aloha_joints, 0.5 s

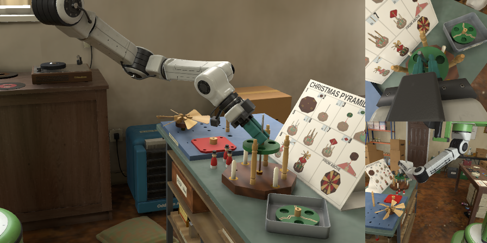R joints -61 57 91 98 -41 -47 -21, 917 -27 148, 70 -27 -67, -36 -93 0, 15. Torso joints 437. Base. Camera 752 -1243 571, -5 95 -30, 100 6 1
[-1.064, 0.994, 1.589, 1.712, -0.722, -0.828, -0.369, 0.16, 0.437, 0.000, 0.000, 0.000]

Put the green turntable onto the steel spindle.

[-1.066, 0.898, 1.655, 1.573, -0.665, -0.687, -0.309, 0.10, 0.437, 0.000, 0.000, 0.000]
